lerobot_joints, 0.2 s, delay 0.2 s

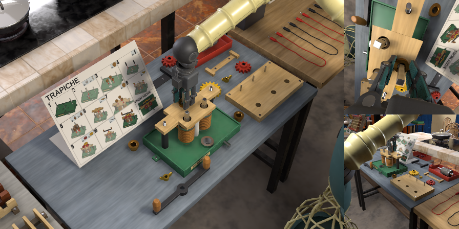R joints 117 7 65 90 -62 -71 -10, 714 174 159, 0 1 -100, 99 -14 0, 37. Torso joints 583. Base. Camera 43 1128 1407, 40 -52 -75, -80 -61 0
{"j1.pos": 116.9, "j2.pos": 7.2, "j3.pos": 64.9, "j4.pos": 90.1, "j5.pos": -61.7, "j6.pos": -70.5, "j7.pos": -10.2, "grip.pos": 33, "t1.pos": 582.8, "forward.pos": 0.0, "left.pos": 0.0, "turn_left.pos": 0.0}

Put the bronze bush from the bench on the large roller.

{"j1.pos": 116.9, "j2.pos": 7.2, "j3.pos": 64.8, "j4.pos": 90.1, "j5.pos": -61.7, "j6.pos": -70.5, "j7.pos": -10.2, "grip.pos": 53, "t1.pos": 582.6, "forward.pos": 0.0, "left.pos": 0.0, "turn_left.pos": 0.0}
